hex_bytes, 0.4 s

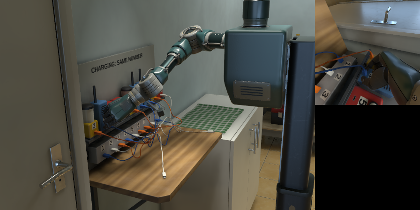R -201 443 1214, -64 63 44, -49 11 -86, 9, tips 16 30 124, 15 64 126, 7 44 70, -10 41 61, -22 40 55. Base. Camera 625, -1 29 96, 100 3 0

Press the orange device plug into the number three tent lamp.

8078096DF800800800E787F97F380B8018168077FE7FC81F8017FD8278097FB819800800800
